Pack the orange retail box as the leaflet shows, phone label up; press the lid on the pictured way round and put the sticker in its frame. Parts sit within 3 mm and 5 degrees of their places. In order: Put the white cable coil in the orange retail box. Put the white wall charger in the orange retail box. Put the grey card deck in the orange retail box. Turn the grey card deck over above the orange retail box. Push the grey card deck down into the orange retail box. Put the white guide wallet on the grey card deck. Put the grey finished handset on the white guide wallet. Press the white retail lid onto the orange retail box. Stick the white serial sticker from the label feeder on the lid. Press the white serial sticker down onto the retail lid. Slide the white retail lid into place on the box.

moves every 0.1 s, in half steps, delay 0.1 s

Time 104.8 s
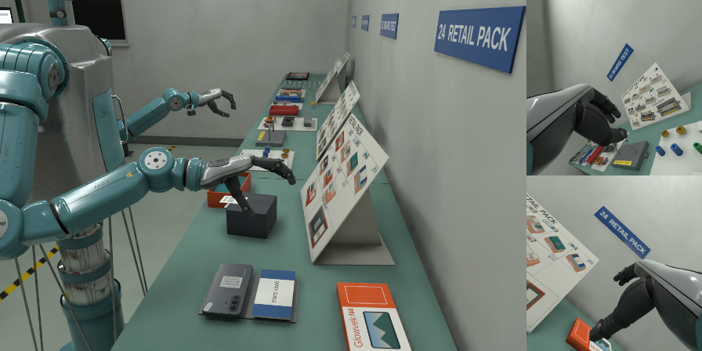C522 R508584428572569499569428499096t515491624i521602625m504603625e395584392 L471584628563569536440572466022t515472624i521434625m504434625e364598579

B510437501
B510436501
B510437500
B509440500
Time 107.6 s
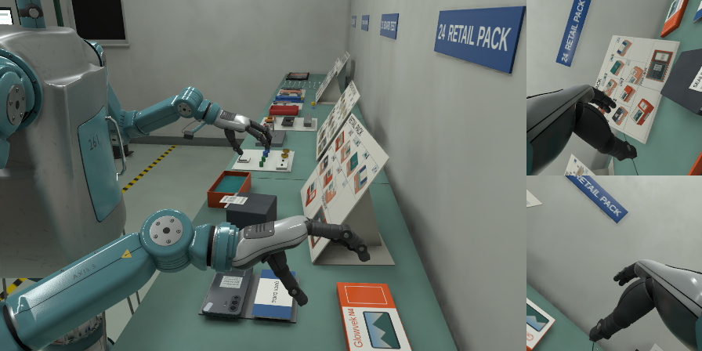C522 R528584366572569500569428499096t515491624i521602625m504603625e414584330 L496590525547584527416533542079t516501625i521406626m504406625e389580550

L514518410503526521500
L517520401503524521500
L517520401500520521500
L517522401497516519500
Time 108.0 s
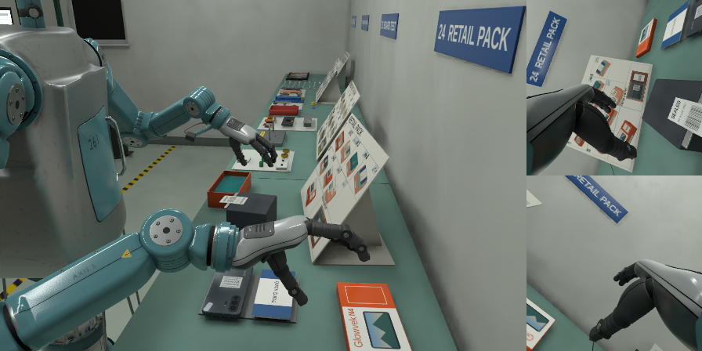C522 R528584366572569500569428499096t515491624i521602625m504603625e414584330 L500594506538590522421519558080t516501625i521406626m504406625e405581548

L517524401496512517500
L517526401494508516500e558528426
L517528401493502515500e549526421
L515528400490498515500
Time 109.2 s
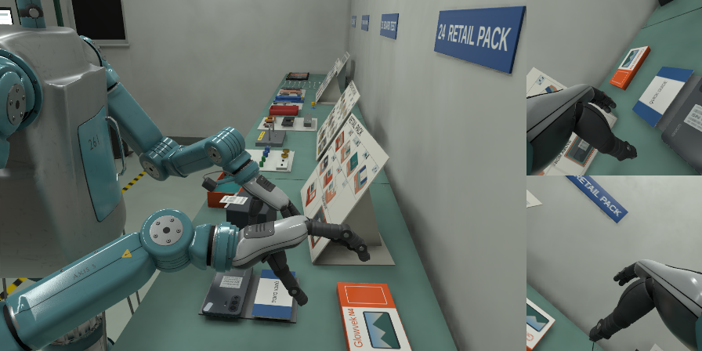C522 R528584366572569500569428499096t515491624i521602625m504603625e414584330 L510615442505600505405503532079t516501625i521406626m504406625e437589501

L509528437492466506500e526476451
L506516466495480503500e517484475
hold
hold
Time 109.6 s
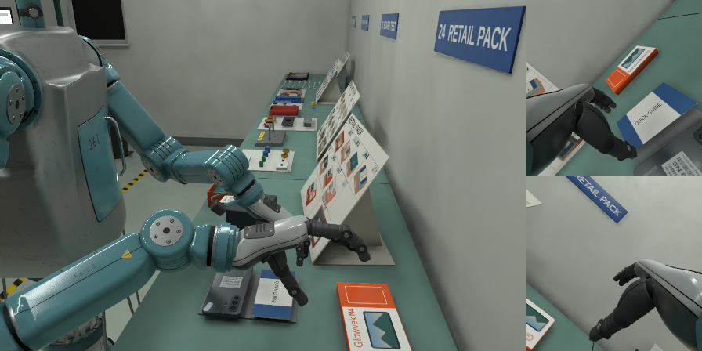C522 R528584366572569500569428499096t515491624i521602625m504603625e414584330 L512620430500600500401500512079t516501625i521406626m504406625e441585489

hold
hold
hold
L502500501
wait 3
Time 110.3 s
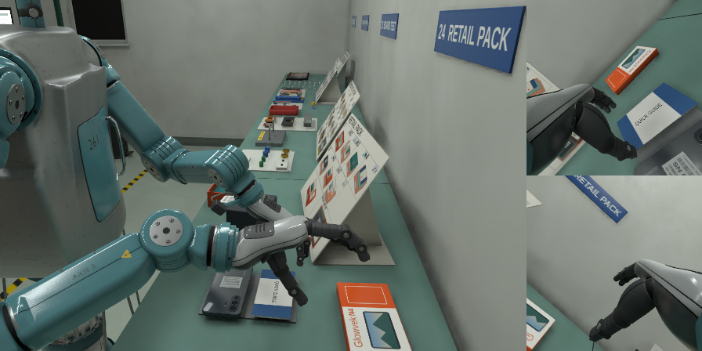C522 R528584366572569500569428499096t515491624i521602625m504603625e414584330 L512620430500600500401500512079t516501625i521406626m504406625e441585489

L499518502e503500508
L499536502e507496516
L502540501e511494518
L500532500e511492515
L500530500e509494511
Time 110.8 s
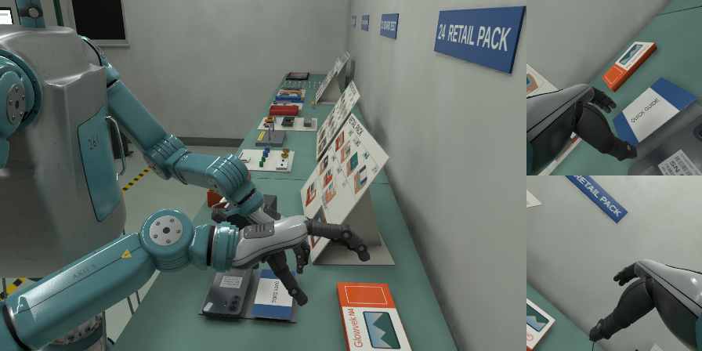C522 R528584366572569500569428499096t515491624i521602625m504603625e414584330 L512625431500600500401500512079t516501625i521406626m504406625e443584492

L500526500e505496507
L498516499
L500504500
hold
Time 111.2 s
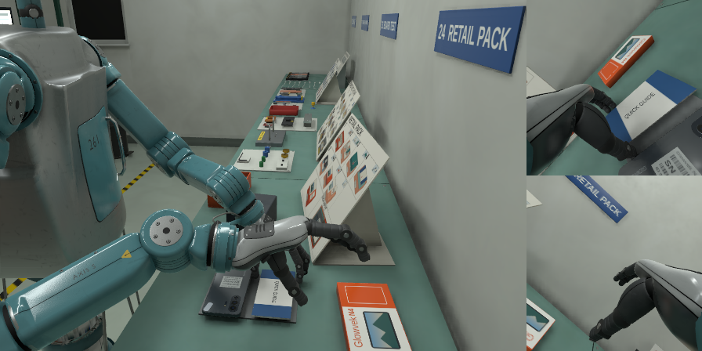C522 R528584366572569500569428499096t515491624i521602625m504603625e414584330 L512631431500600500401500512079t516501625i521406626m504406625e444583493

hold
Lt500496500i500504500m500505500
hold
Li500504500m500505500
Lt499496500i500504500m500503500
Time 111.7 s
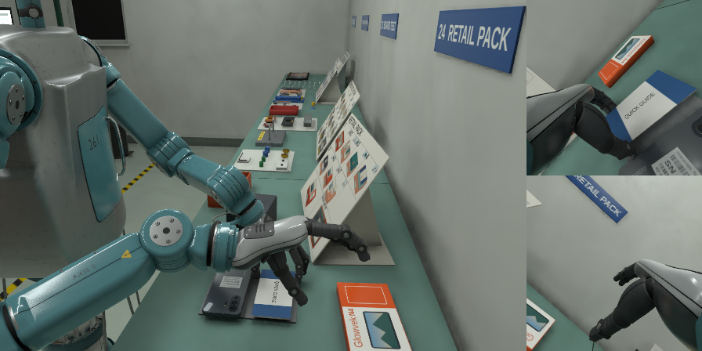C522 R528584366572569500569428499096t515491624i521602625m504603625e414584330 L512631431500600500401500512073t516498625i521409626m504410625e444583493

Lt499498500i500501500m500501500
Lt500493500i500503500m500502499
Lt501488500i500506500m500504499
Lt501487500i500507500
Lt501486500i500509500m500506500
Lm500507500
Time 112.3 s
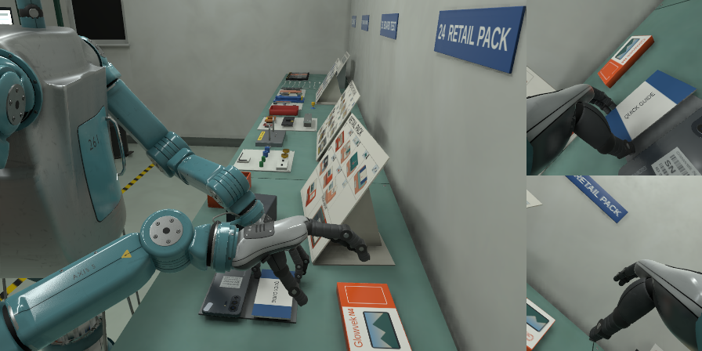C522 R528584366572569500569428499096t515491624i521602625m504603625e414584330 L512631431500600500401500512069t516496625i521411625m504411625e444583493

L500492500
L500476500e518486513
L500458500e531472522
L502444501e536466523
L498436511502504504500e532468525
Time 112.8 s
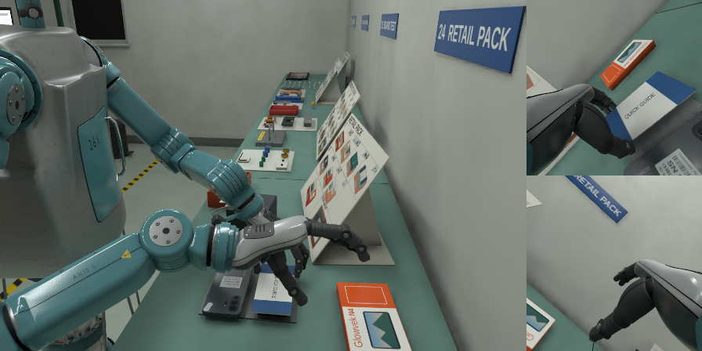C522 R528584366572569500569428499096t515491624i521602625m504603625e414584330 L512626431501600500401501512069t516496625i521412625m504411625e447580496

L494434532504512511500
L490444555507520519500
L485462579509528526500
L482474595508532528500
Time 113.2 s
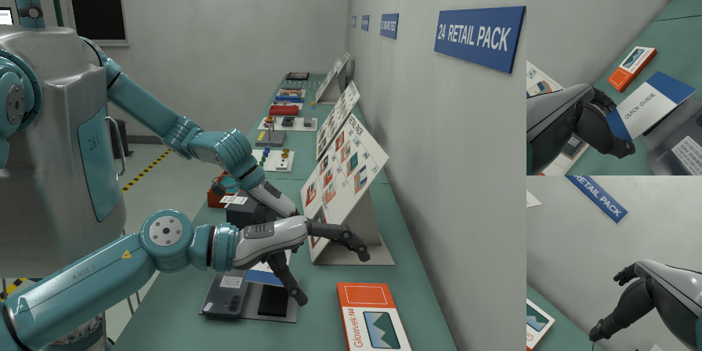C522 R528584366572569500569428499096t515491624i521602625m504603625e414584330 L510613437493600503402493520069t516496625i521412625m504412625e453574503

L481480602506530526500
L478484605500526521500
L477486607493522518500
L475488608487516512500
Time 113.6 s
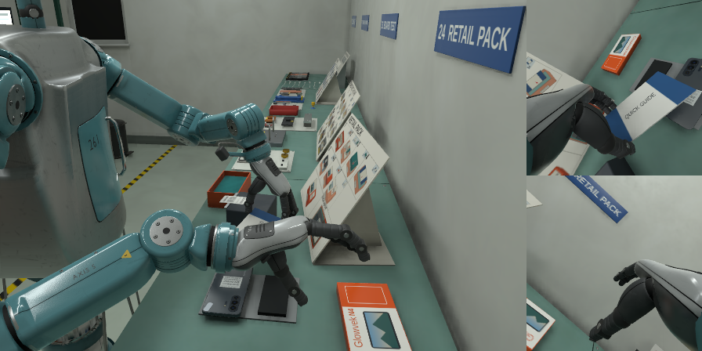C522 R528584366572569500569428499096t515491624i521602625m504603625e414584330 L505608458477597510412475540069t516496625i521412625m504412625e451570520

L477490610481510507500
L476492611473504503500
L474494610469500500500
L473494611469496497500
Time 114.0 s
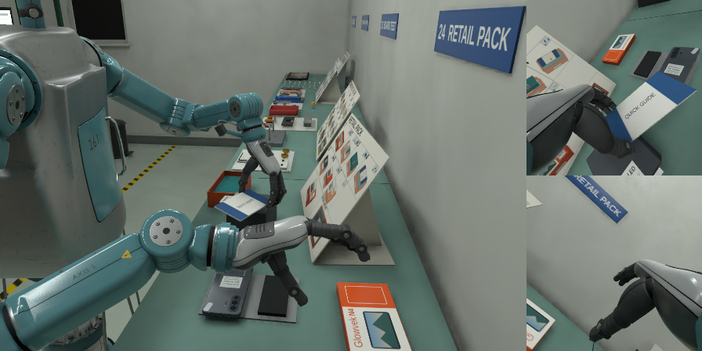C522 R528584366572569500569428499096t515491624i521602625m504603625e414584330 L499605481473596498417478551069t516496625i521412625m504412625e439570541

L473496611468492494500
L474500610471490494500
L473502608478488492500
L475502597487488491500
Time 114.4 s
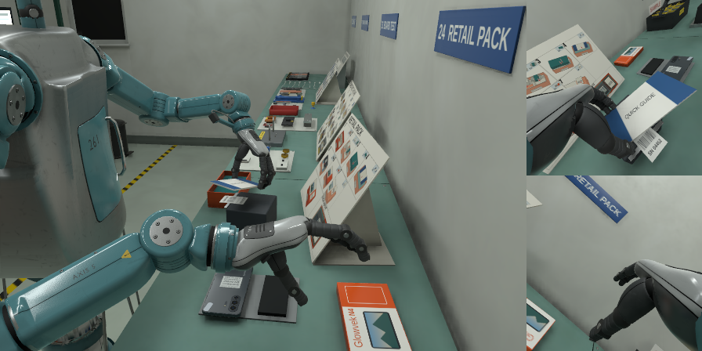C522 R528584366572569500569428499096t515491624i521602625m504603625e414584330 L493604504478594474414494550069t516496625i521412625m504412625e418566557

L478502581495488493500
L480504578504488493500e448474524
L478504584511486491500t499486500m501506500
L474506591522482490500
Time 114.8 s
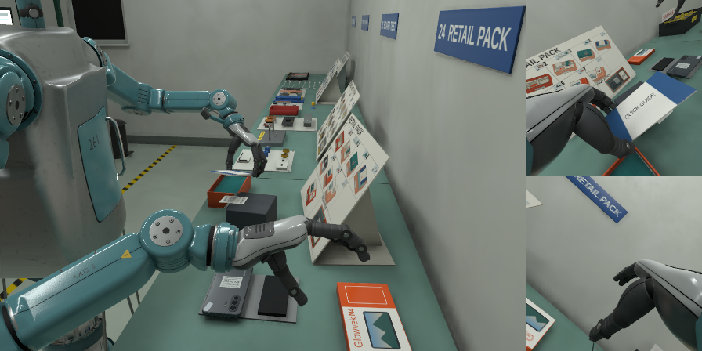C522 R528584366572569500569428499096t515491624i521602625m504603625e414584330 L488605523487594468409502542069t516496625i521412625m504412625e403560564

L474508591533480489500
L476510583542480488500
L477510573545480491500
L479510564543482492500
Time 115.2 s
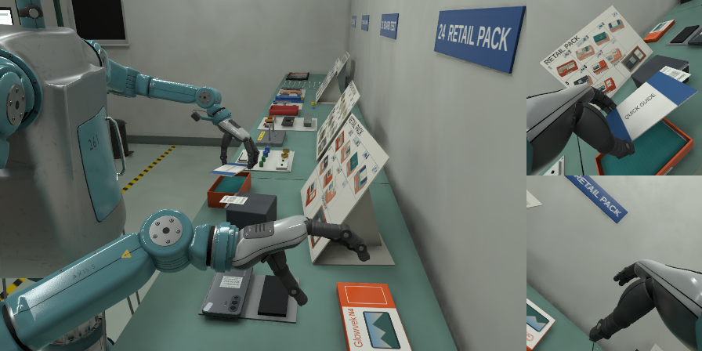C522 R528584366572569500569428499096t515491624i521602625m504603625e414584330 L483607543498599489404502529069t515496625i521412625m504411625e392546570

L483508559539484491500
L489506543529488494500
L494502519
L499500504504498498500t501486500
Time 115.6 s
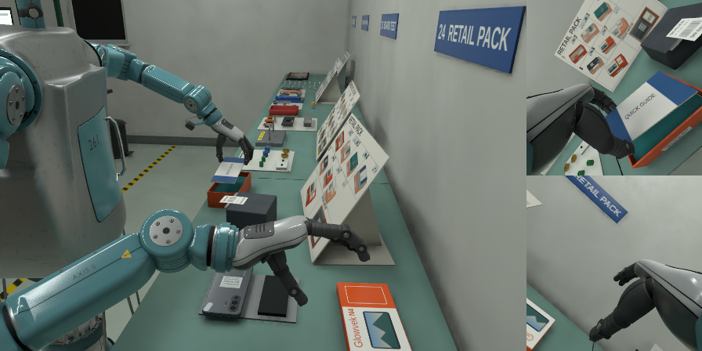C522 R528584366572569500569428499096t515491624i521602625m504603625e414584330 L479608556503598517402500518069t515496625i521412625m504411625e390533572

hold
hold
hold
L500518500499498502500
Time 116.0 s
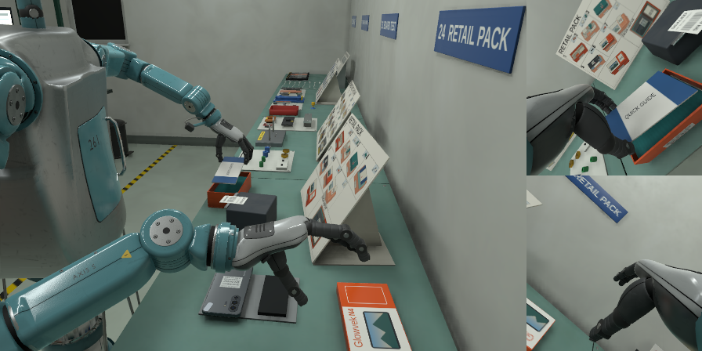C522 R528584366572569500569428499096t515491624i521602625m504603625e414584330 L479608556504598519402500517069t515496625i521412625m504411625e390533572

L500536503497498500500
L500542503
L500536500
L500528497t502486500
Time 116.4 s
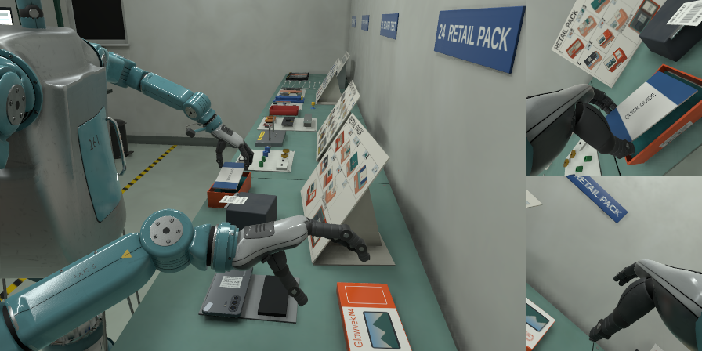C522 R528584366572569500569428499096t515491624i521602625m504603625e414584330 L479614557503598518401501516069t515496625i521412625m504411625e389540571

L500520500
hold
L500504500
hold
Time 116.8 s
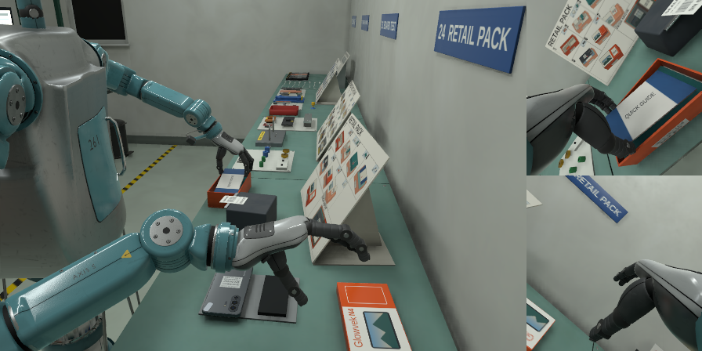C522 R528584366572569500569428499096t515491624i521602625m504603625e414584330 L479619557504598518401501517069t517496625i521412625m504412625e388545570

hold
Lt500489500i499506500m500504499
Lt500496500i500502500m500501500
Lt500501500i500499500m500499500
Lt500501500i500499500m500499500
Lt500502500i500498500m500498500
Lt500502500i500497500m500497500
Lt500503500i500496500m500497500
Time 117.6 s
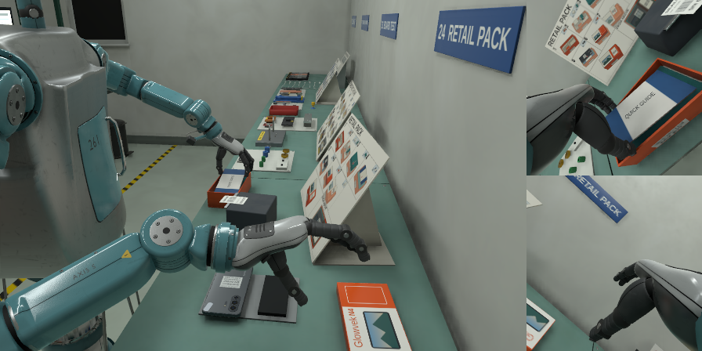C522 R528584366572569500569428499096t515491624i521602625m504603625e414584330 L479619557504598518401501516073t517498624i521410625m504410625e388545570

Lm500497500
Lt499501500
hold
L500498500m500499500
L500488500t499500500
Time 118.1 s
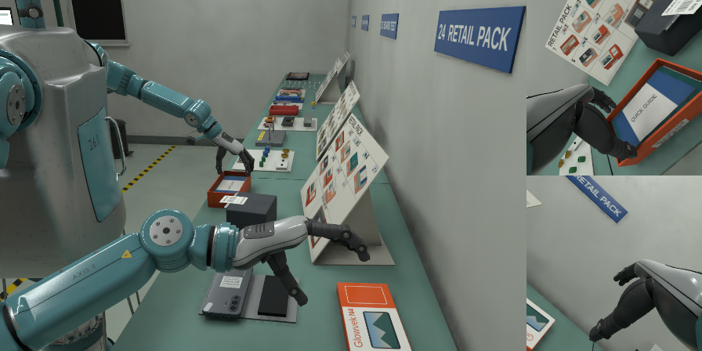C522 R528584366572569500569428499096t515491624i521602625m504603625e414584330 L479619557504598518401501516079t516501624i521406625m504406625e388545570

L500476500
L500460500
L500446500
L500444500
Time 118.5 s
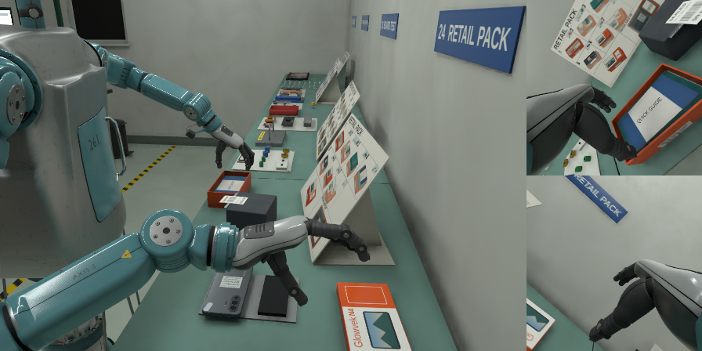C522 R528584366572569500569428499096t515491624i521602625m504603625e414584330 L479612557504598518401501516080t515501624i521406625m504406625e389540571

L500452500
L500472500
hold
hold
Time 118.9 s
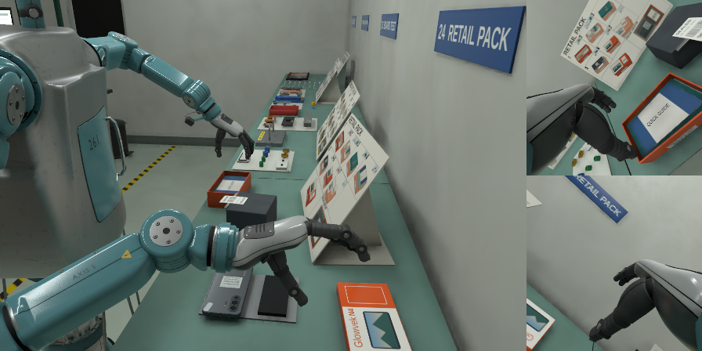C522 R528584366572569500569428499096t515491624i521602625m504603625e414584330 L479604557504598518401501516080t515501624i521406625m504406625e392525573

L500500500
L500498494500502497500t500502500i500497500m500497500
L500490469503512487500
L500480439507524474500t500502500m500498500
L496474412509534465500
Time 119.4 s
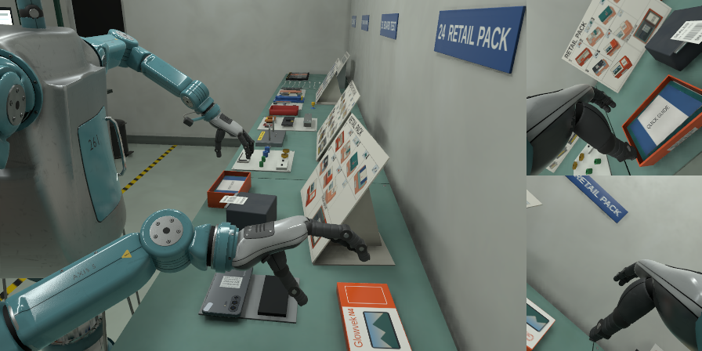C522 R528584366572569500569428499096t515491624i521602625m504603625e414584330 L479603554508598519402504520083t515502624i521404625m504404625e392522573

L495474398509536462500
L498482392503530466500
L502490391496524470500
L503496392491520477500
